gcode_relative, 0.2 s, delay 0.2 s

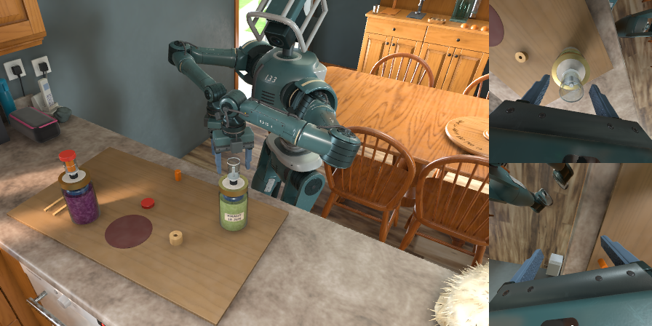R 301 -1 135, 0 1 -100, 48 88 1, 110. L 356 303 244, 0 0 -100, -99 13 0, 76. Base. Camera 685 1143 901, -33 -75 -58, -92 39 2

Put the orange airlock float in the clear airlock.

T2 G91 G1 X-0.3 Y0.1 Z31.8 A0.0 B0.0 C0.0 S110.0
